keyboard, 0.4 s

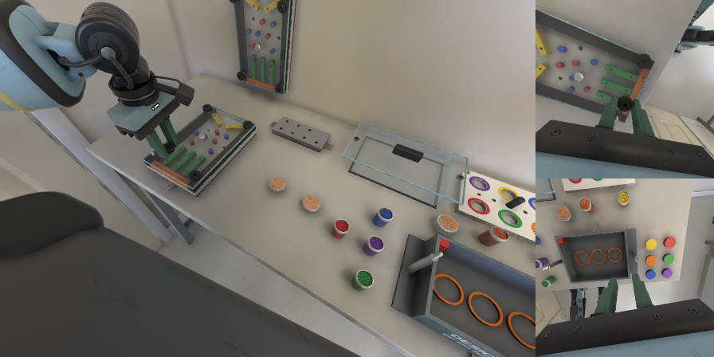R 428 247 -11, 0 100 0, 91 0 -40, 26. L -215 336 335, 1 100 0, -39 0 -92, 24. Base. Camera 429, 0 80 60, 100 0 0

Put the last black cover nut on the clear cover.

L> a62 f9 w26 q18 x9
